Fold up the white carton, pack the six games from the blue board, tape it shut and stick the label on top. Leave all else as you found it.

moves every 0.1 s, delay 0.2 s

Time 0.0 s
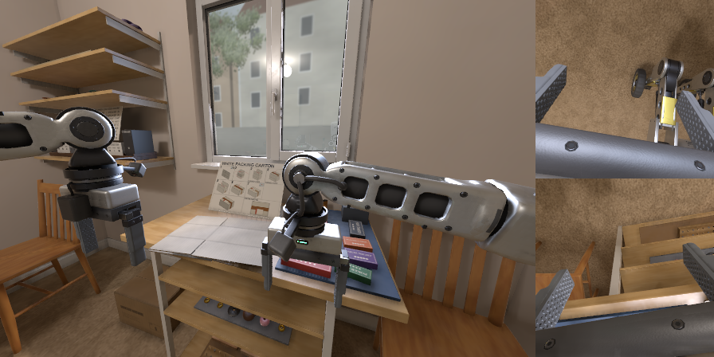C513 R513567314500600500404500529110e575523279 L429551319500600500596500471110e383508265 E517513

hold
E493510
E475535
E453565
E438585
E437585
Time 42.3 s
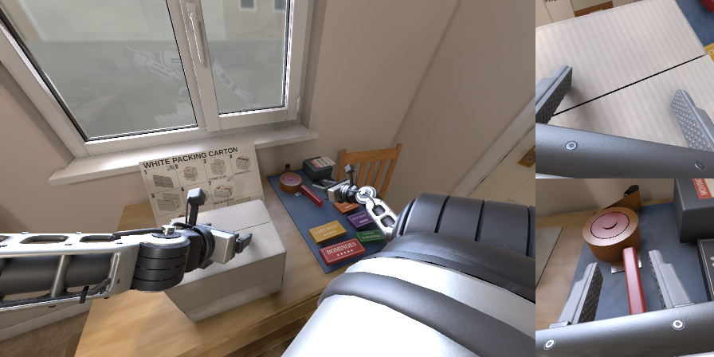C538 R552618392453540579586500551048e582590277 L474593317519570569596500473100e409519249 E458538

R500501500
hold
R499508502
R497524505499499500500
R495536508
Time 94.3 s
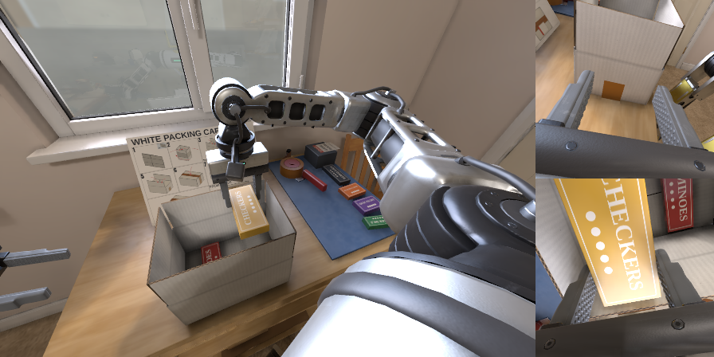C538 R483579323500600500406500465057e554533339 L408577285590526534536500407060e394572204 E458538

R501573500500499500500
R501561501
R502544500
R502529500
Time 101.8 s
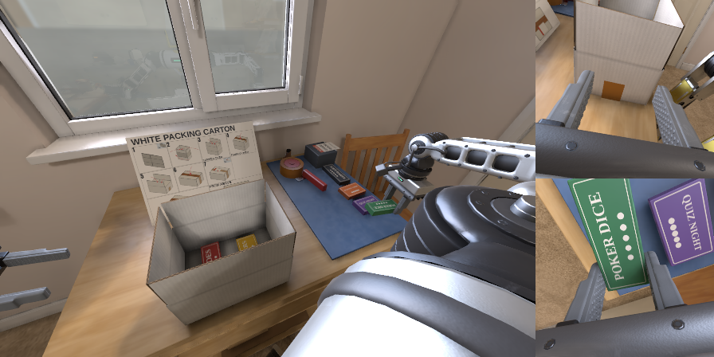C538 R594603347499600498478502597039e611530281 L408577285590526534536500407060e393572204 E458538

R450472499497482504500
R450473496497482503500
R451474495497482502500
R451475494498481502500e490504527
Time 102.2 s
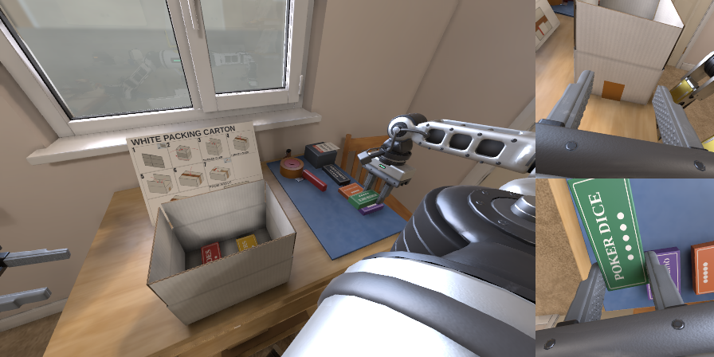C538 R570590347495600493450504587039e609530288 L408577285590526534536500407060e394572204 E458538

R450476493498481502500
R449476492499480502500
R448477490499479502500
R448479487499479502500
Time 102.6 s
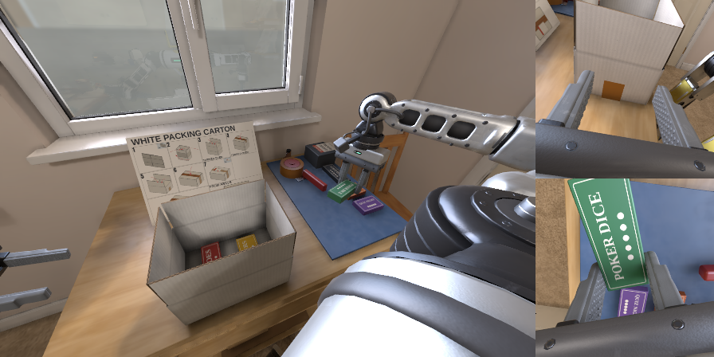C538 R548579344496599489427504568039e604530301 L408577285590526534535500407060e393572204 E458538

R449481486500479501500
R449482485501478501500
R448482483501478501500
R449484482501478501500
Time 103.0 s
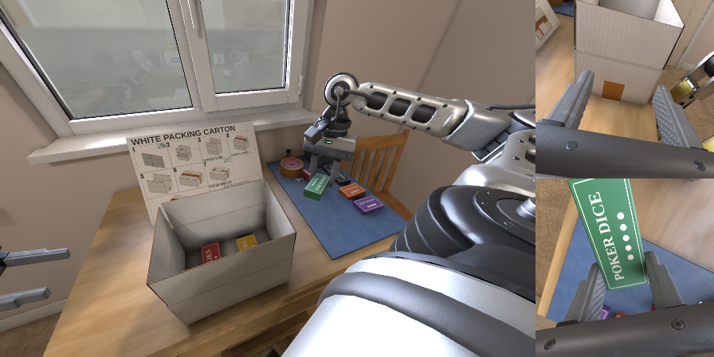C538 R528571338498599488410503544039e592530317 L408577285590526534535500407060e393572204 E458538

R449487482502477501500e455493532
R451491482503476501500e454492528
R453494481504476502500e453493523
R455497480504475502500e454492518
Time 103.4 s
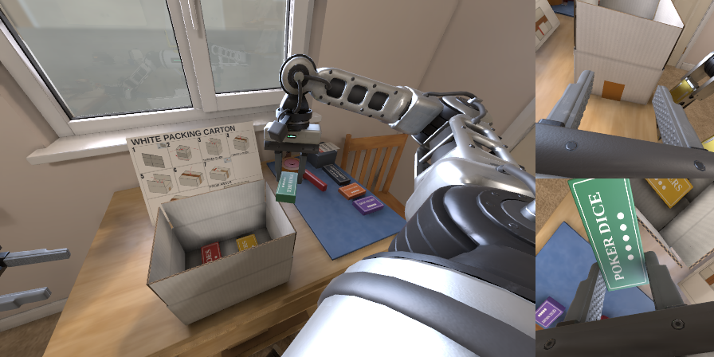C538 R506565331501600491401502511039e572528332 L408577285590526534536500407060e393572204 E458538

R456497479505475502500e453493515
R457497479504480502500e453496512
R457499480502486502500e453496508
R454506483501492501500e450497504
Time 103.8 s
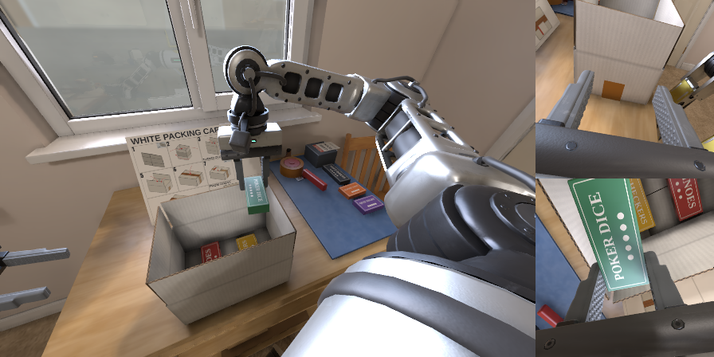C538 R486563322501600498403500474039e551525339 L408577285590526534536500407060e394571204 E458538

R452511486
R457517490
R467526493
R482538497
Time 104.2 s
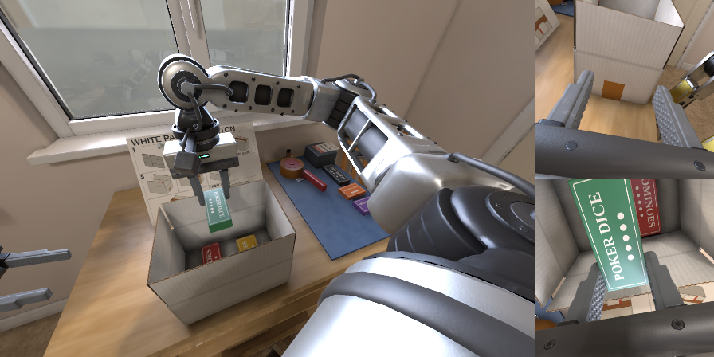C538 R466566315500600500407500464039e530525340 L408578285590526534535500407060e394572204 E458538

R495549500
R501561501
R501568500
R501564500
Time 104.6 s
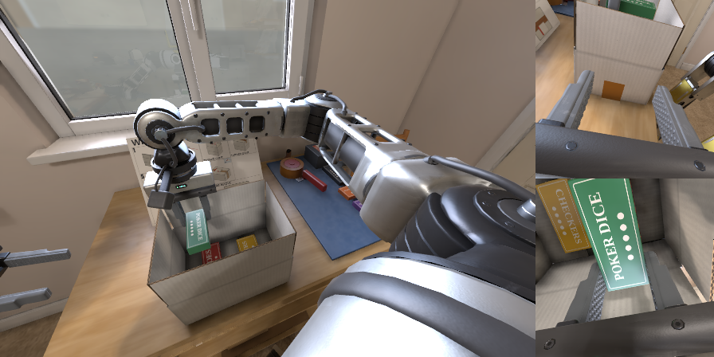C538 R459585313500600500407500465039e526535339 L408577285590526534536500407060e393572204 E458538

R501553500
R501539500
R500527500
R500519500
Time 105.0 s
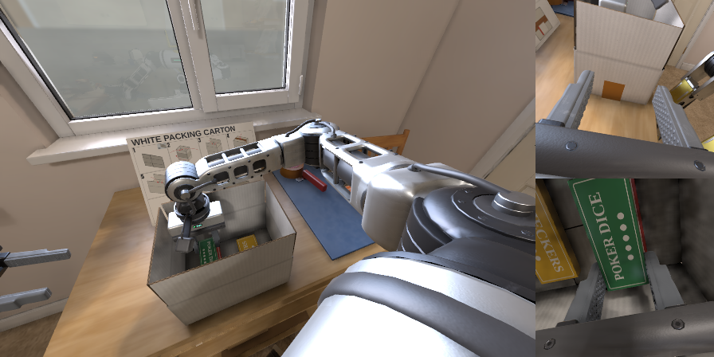C538 R459611313500600499406500465039e526547338 L408577285590526534536500407060e393572204 E458538

R500514500500500500510
R500507501500500500509
Re499497501
hold
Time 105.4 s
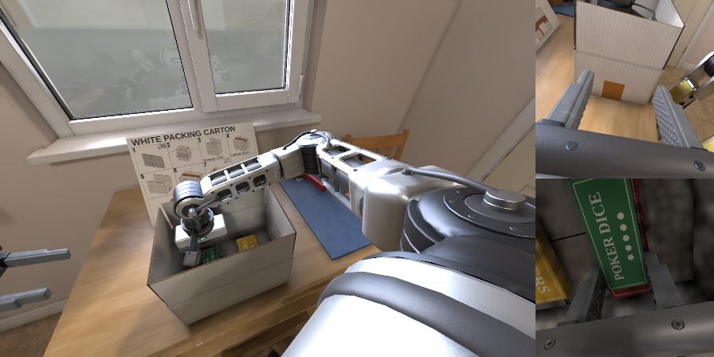C538 R459619313500600499407500465048e526550337 L408577285590526534536500407060e394572204 E458538

hold
R501500500
hold
hold
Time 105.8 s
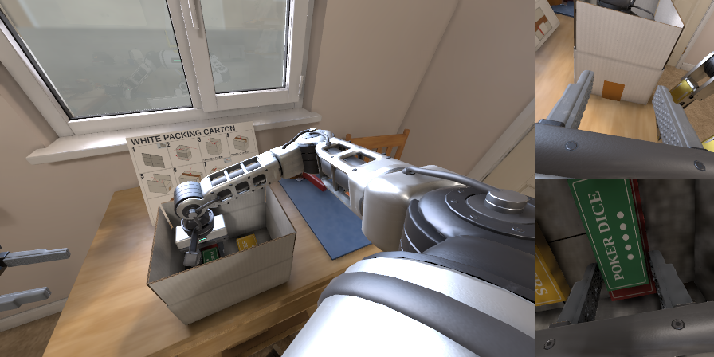C538 R459618313500600499406500465048e526548337 L408577285590526534536500407060e393572204 E458538

hold
R500485499
R500469499501500500500
R499457500
R499450500
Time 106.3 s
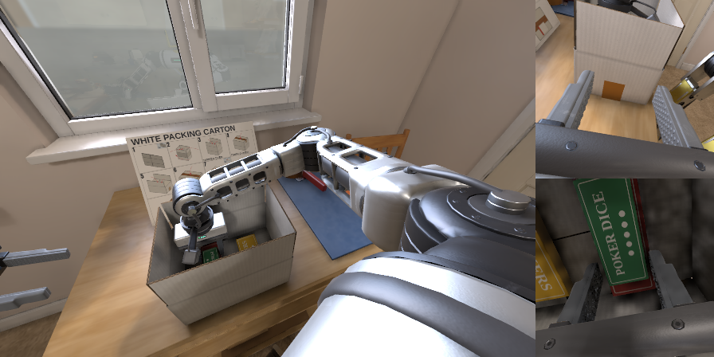C538 R459609313500600500406500465048e526545338 L408577285590526534536500407060e393572204 E458538

R500442500
R500438500
R500440500
R503445501
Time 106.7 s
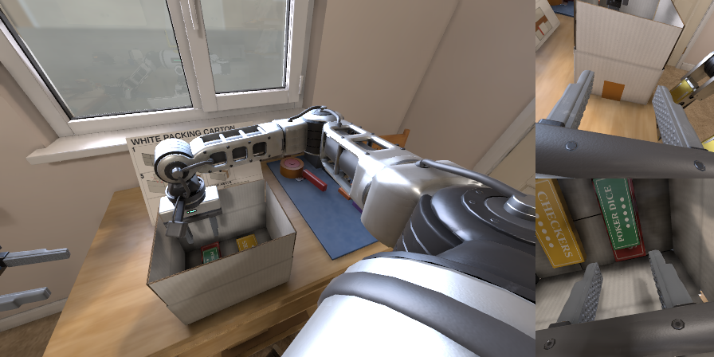C538 R459587313499600501406500465048e526534340 L408577285590526534536500407060e393572204 E458538

R516452506
R531461512500501499503
R540479516500503499500
R542495518500506500500e547499500
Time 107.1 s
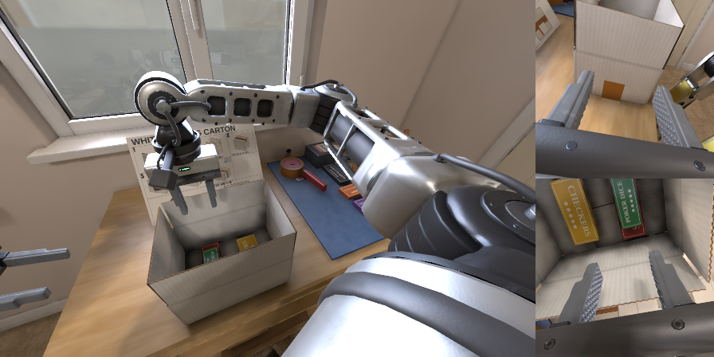C538 R468564317500600501406500466051e533525340 L408577285590526534535500407060e393572204 E458538

R544504519499511500500e549502496
R545506519500515499505
R546508519500520499500
R547509520500523500503
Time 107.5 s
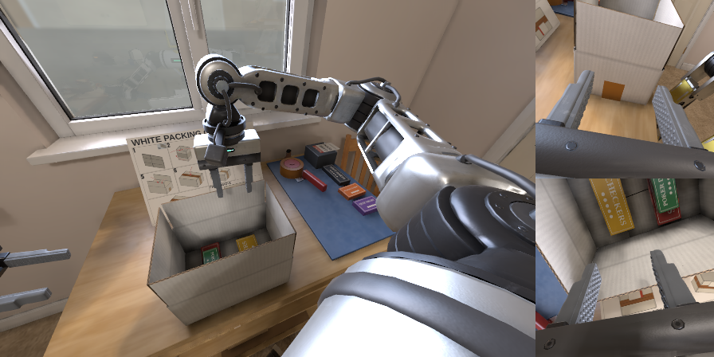C538 R488566325500600501401500484056e554526338 L408577285590526534536500407060e394572204 E458538

R549510521500526500500
R549510522500529499503
R549511522500530499500
R549513522500531500503
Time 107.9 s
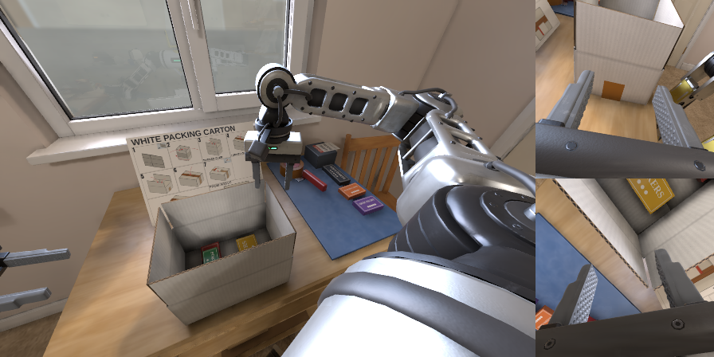C538 R509570334500600500403500525062e577529329 L408577285590526534536500407060e393572204 E458538

R550514521500531500500
R549514521500530499500
R548514521500528499500
R548515520500526500505e523501471
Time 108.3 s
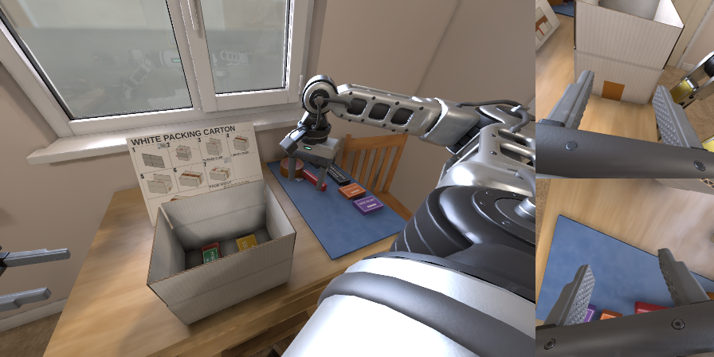C538 R531576344500600500425500566065e594530315 L408577285590526534536500407060e393572204 E458538

R548515520500524500500e520501473
R546515519500521500503e515501477
R544516518501516499500e512501481
R543516517501511499500
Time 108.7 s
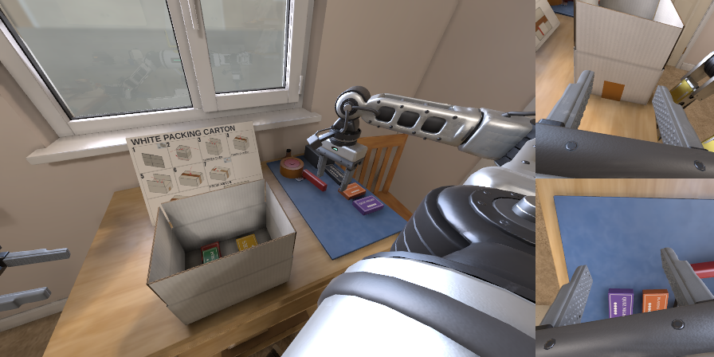C538 R549582351500600499449500586073e603530303 L408577285590526534536500407060e393572204 E458538

R544517516500507500500
R545520515500505500500
R544522514501504500500
R543523512500503499500
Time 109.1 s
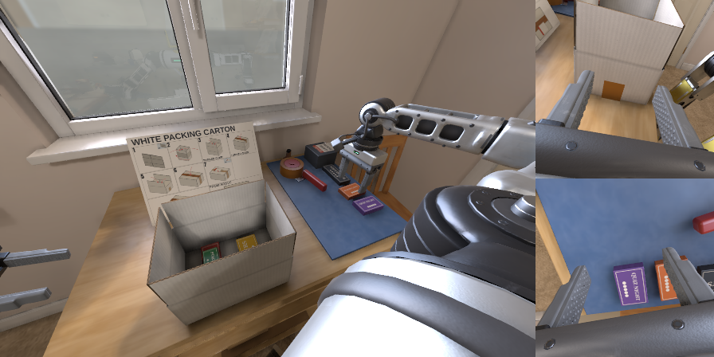C538 R571592359500600499461500592073e606530297 L408577285590526534536500407060e393572204 E458538

R536520510500503499500
R527515508e501504499
R515508504
hold
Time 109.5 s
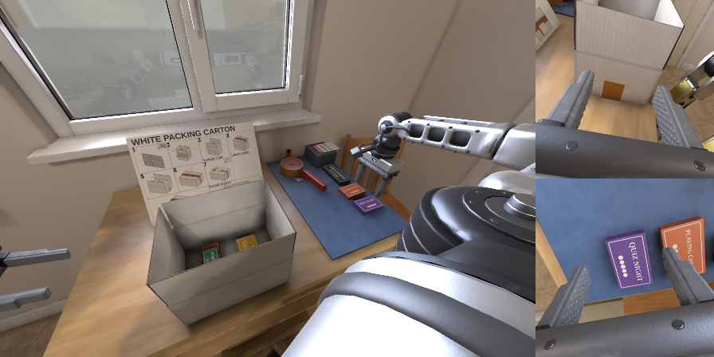C538 R585599363500600499464501593073e606530296 L408577285590526534536500407060e393572204 E458538

R500500500
hold
R502502501500500500503
R515513506
R529526511
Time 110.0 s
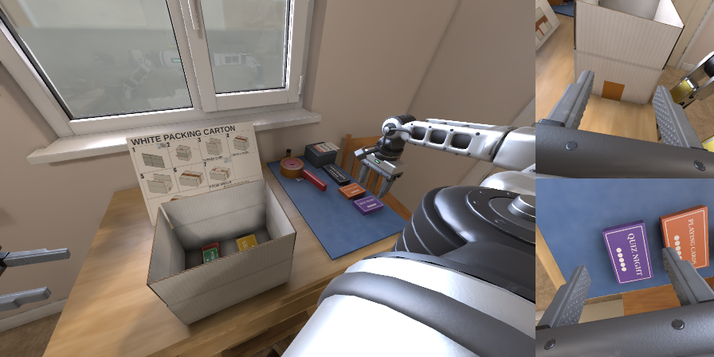C538 R586600363500600500464500593076e606530296 L408577285590526534536500407060e393572204 E458538

R533533513
R529534511501501500500
R517531506
R506527502501500500503
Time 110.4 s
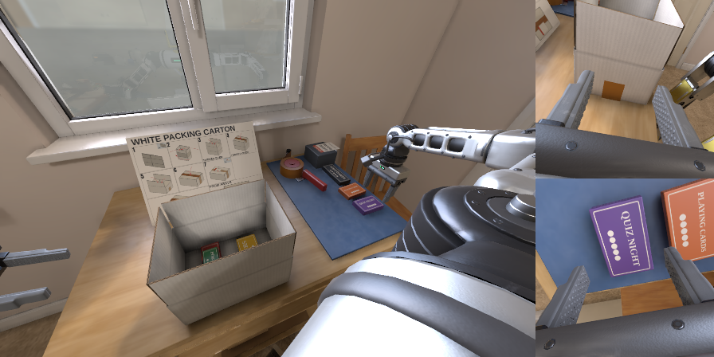C538 R599613368500600500465500594076e604531301 L408577285590526534536500407060e393572203 E458538

R500521501
R500515500
R500508500
hold
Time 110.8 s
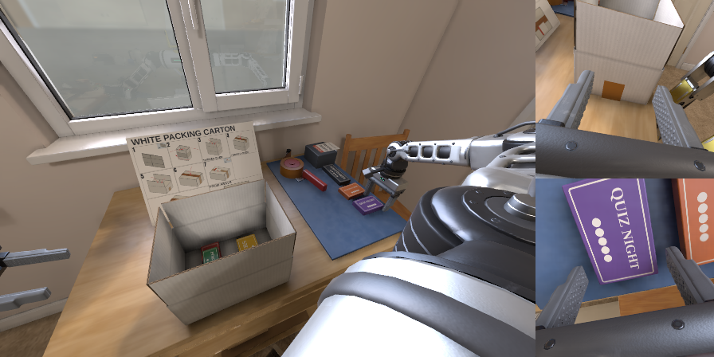C538 R600622369500600500465500594079e601532305 L408577285590526534536500407060e393572204 E458538

hold
R500500500500500500460
R500500500500500500460
R500500500500500500460
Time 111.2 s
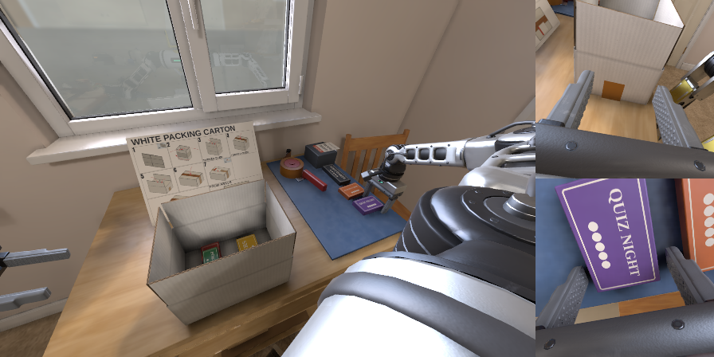C538 R600623369500600500465500594078e601532306 L408577285590526534536500407060e393572204 E458538

R500500500500500500490
R500498500500500500490
R500486500500500500490
R500473500e507500487
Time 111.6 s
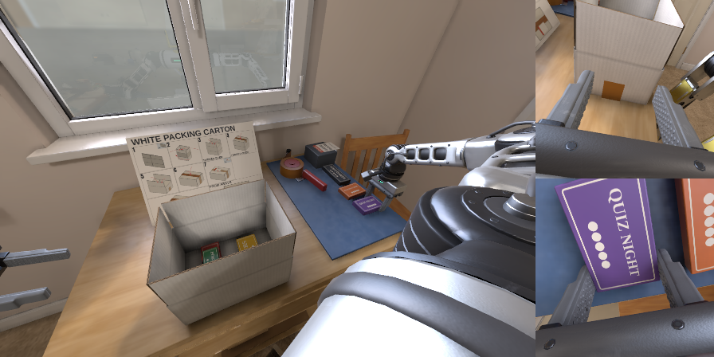C538 R601622369500600500465500594059e601532306 L408577285590526534536500407060e393572203 E458538

R500465499e510499485
R499465500e507498488
R500478500
R500493500
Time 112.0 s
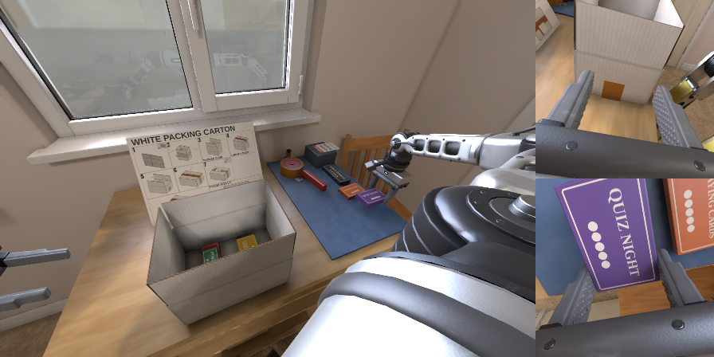C538 R600608369500600501465499594059e604532300 L408577285590526534535500407060e393572204 E458538

hold
hold
R489494496500494500500
R478488491500488500500
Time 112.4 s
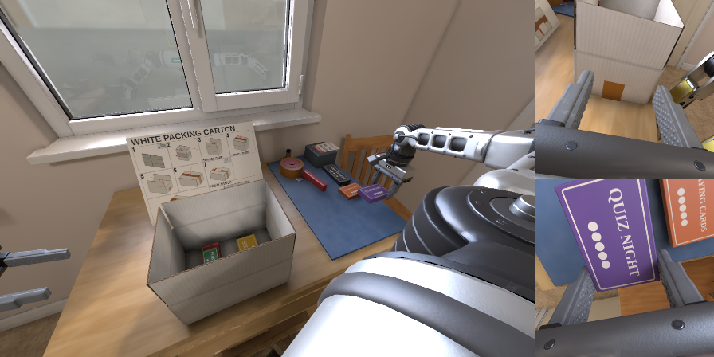C538 R600608368500600500464500593059e605531299 L408577285590526534535500407060e393572204 E458538

R471483488500484500500
R467481487499481500500
R463479486499478500500e503499493
R459476484499476501500e502502495
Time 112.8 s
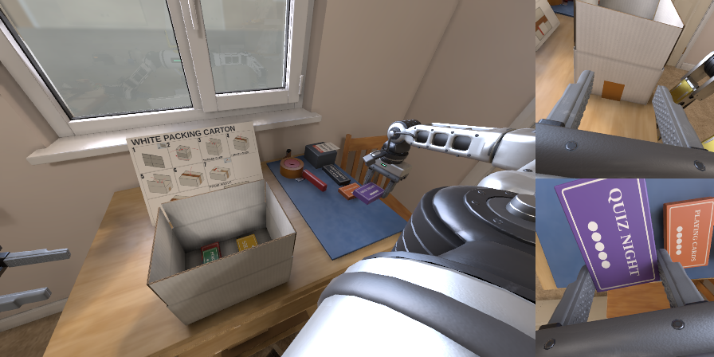C538 R587600363501600500441500581059e606530296 L408577285590526534535500407060e393572204 E458538

R456474483500475501500e501501497
R454473482500473500500e498499503
R451472481499472500500e496501509
R449472480499472500500
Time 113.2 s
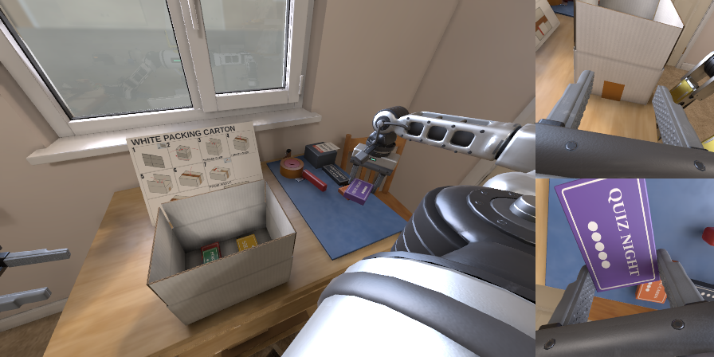C538 R570590357500600501417500556059e607530294 L408577285590526534535500407060e393572204 E458538

R448472479499472501500
R447473479499472501500
R446474479499473500500
R446475479499475500500
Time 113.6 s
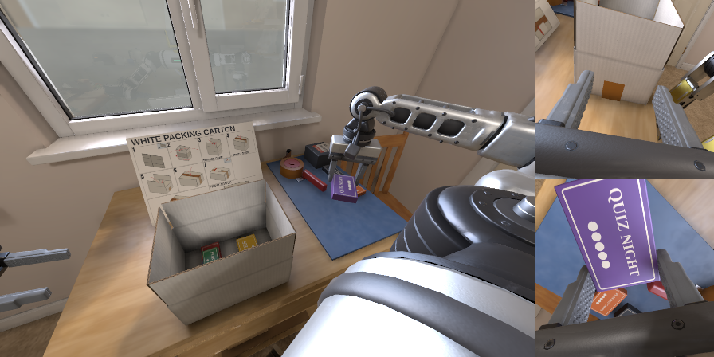C538 R547578348500600500401500516059e603530302 L408577285590526534535500407060e393572204 E458538

R447477480499477500500
R448479480500480501500
R449483480500483501500
R451486480499486500500
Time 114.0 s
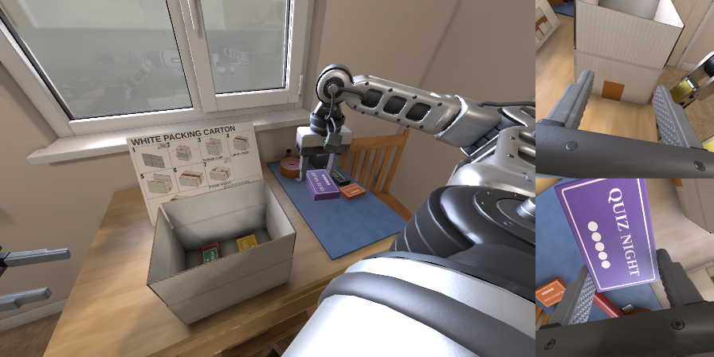C538 R521567337500600500402500478059e591530318 L408577285590526534535500407060e393572204 E458538

R453490481499490500500e457493530
R454495482500494501500e456493525
R453503482500497501500e455496522
R453510482e454499519
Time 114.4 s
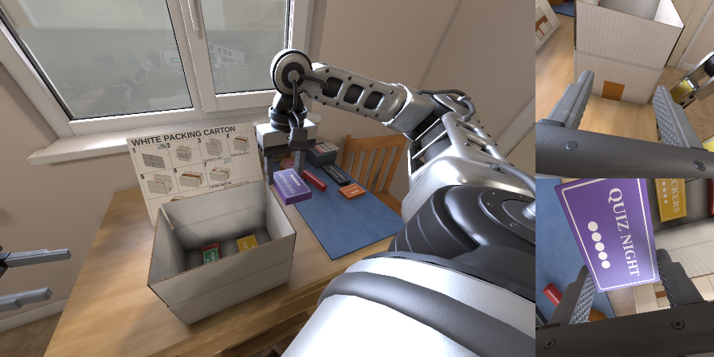C538 R500563329500600500406500465059e572528332 L408578285590526534535500407060e393571204 E458538

R459517484e460502514
R469526487e468506508
R483538493
R495549499
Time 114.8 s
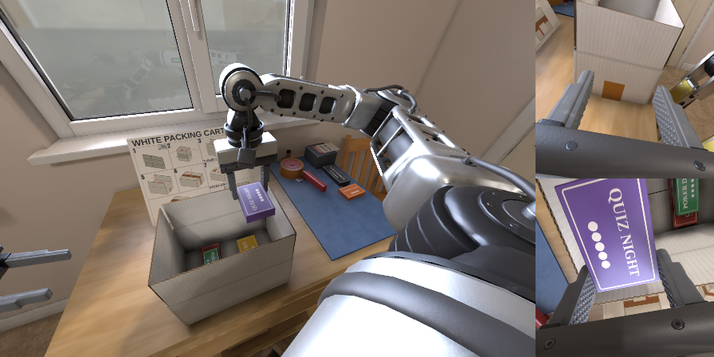C538 R485571323500600500407500464059e554529339 L408578285590526534535500407060e394572204 E458538

R500561501
R501569500
R501565500
R501555500
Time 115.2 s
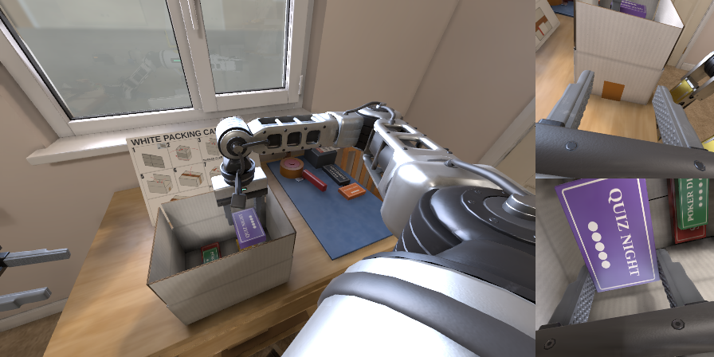C538 R484600322500600500406500465059e554539338 L408577285590526534536500407060e394572203 E458538

R501540500e498511499
R501527500e497507499
R500518501
R501514500500500500510
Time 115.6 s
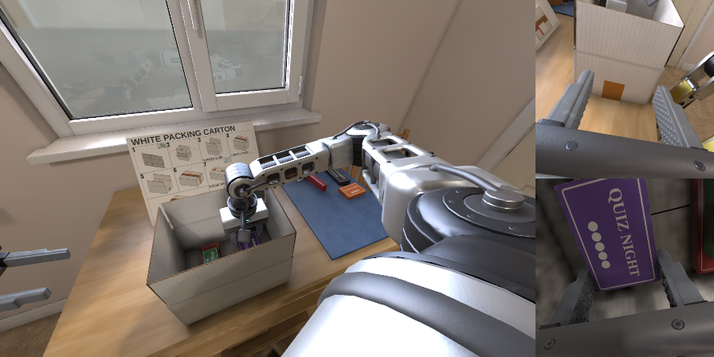C538 R484616323500600500406500465059e553545338 L408577285590526534536500407060e394572204 E458538

R501508500500500500509
hold
hold
hold
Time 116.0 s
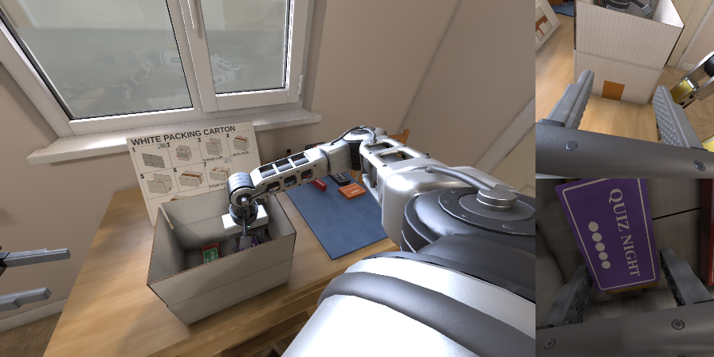C538 R484619323500600500406500465068e553547337 L408577285590526534536500407060e393572204 E458538

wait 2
R500485500
R499469500500500499500
R499456500
R500449500
R500442500
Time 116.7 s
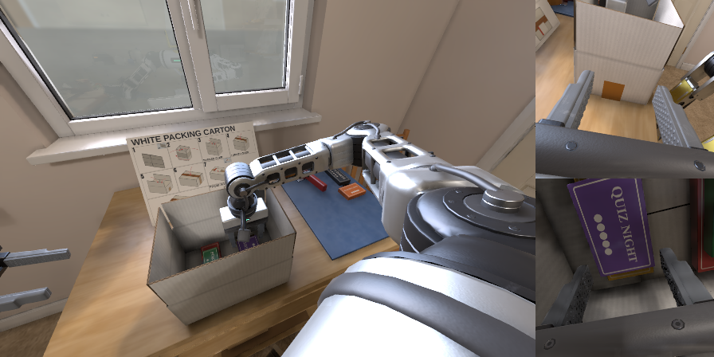C538 R484607323500600500407500465068e553542338 L408577285590526534536500407060e394572204 E458538

R500438500
R500439500
R502444501e499476501 Le500500500
R514452509
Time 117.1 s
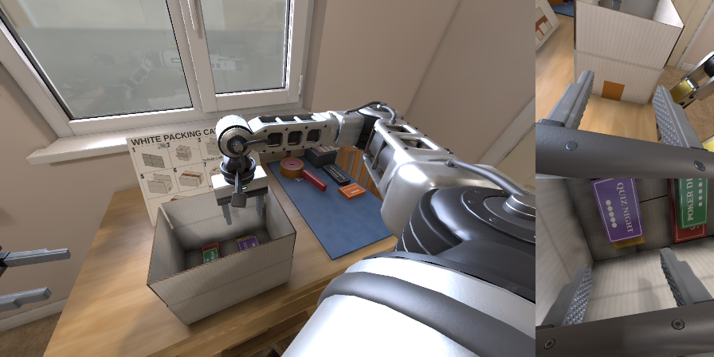C538 R484578323500600500406500465068e554533339 L408577285590526534535500407060e394572204 E458538

R527461516500501500500
R527478515500503500500
R520493509500506500500
R513501506500512500500
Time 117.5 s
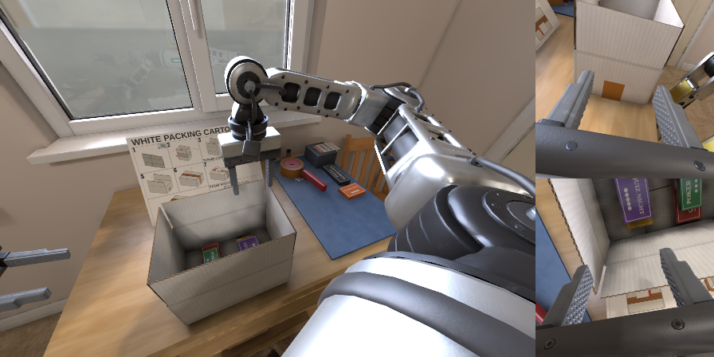C538 R493564328500600500405500468068e562527336 L408577285590526534536500407060e393572204 E458538

R511502505500518501500
R510502504500523502500
R509502504501527502500
R508502503501531502500
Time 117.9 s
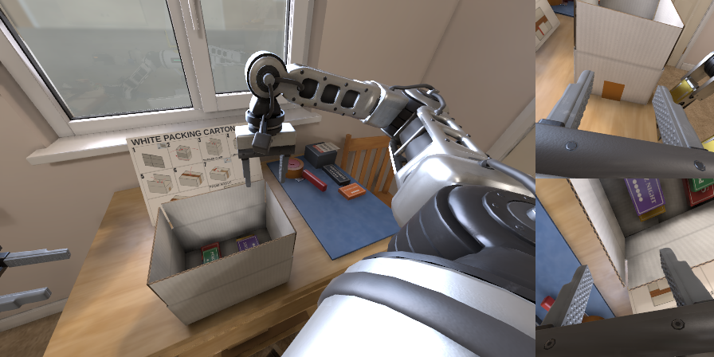C538 R499565330498600501400498497068e569528334 L408577285590526534536500407060e393572204 E458538

R507503503500534502500
R507503503500536502500
R507503503501537502500
R507503503501537503500
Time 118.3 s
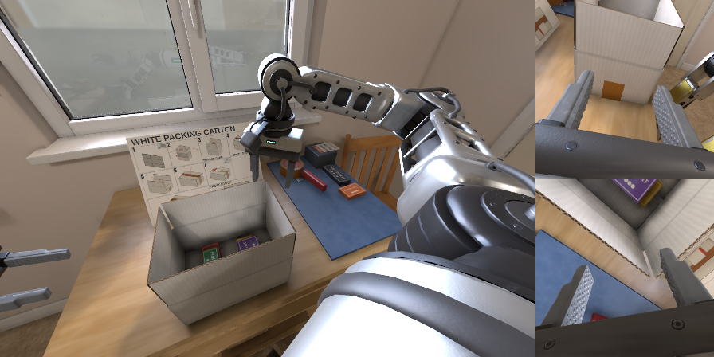C538 R502566331496600503412495547068e574529331 L408577285590526534536500407060e394572204 E458538

R508503504501537503500
R509503505501536502500
R510503505500535502503
R512504505500534503500
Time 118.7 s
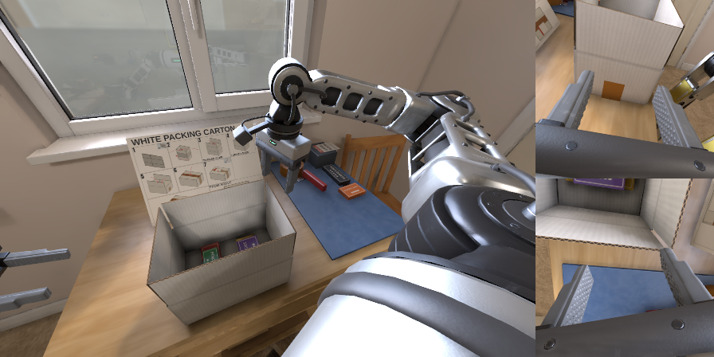C538 R505567333495600507445491583068e578529329 L408577285590526534536500407060e393572204 E458538

R514504506501532503500
R515504508501531503500
R516505509501532503505
R517505511501533503500
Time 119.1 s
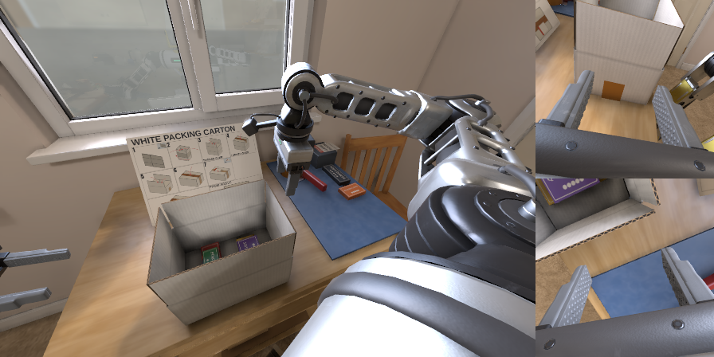C538 R512569336495599511498489599076e584530325 L408577285590526534536500407060e394572204 E458538

R518505511501533503503
R519506513502533503500
R520507513501533503504
R521507514501533503500
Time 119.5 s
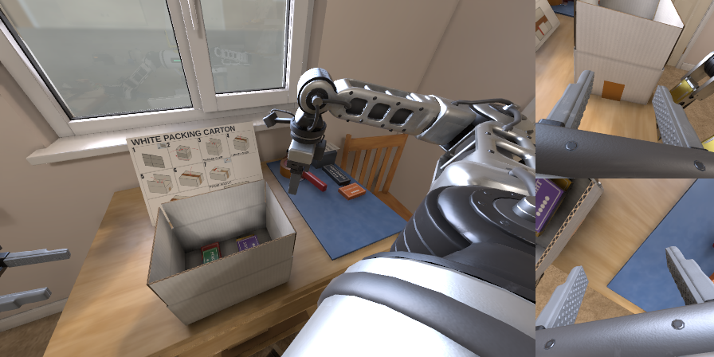C538 R520572342497599515547488588083e590530319 L408577285590526534536500407060e394572204 E458538

R522508514501533503500
R523508514502533502500e510503488 Le500500500
R523508515502532502500
R524508516503532503500
